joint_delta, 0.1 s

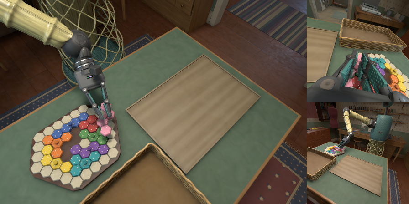R joints 124 55 28 110 23 51 113, 839 -474 115, 80 -30 -52, -35 -94 0, 13. Torso joints 605. Camera 1124 -614 676, -31 43 -85, 74 67 7

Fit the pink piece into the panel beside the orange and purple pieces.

R518527475491516520495496
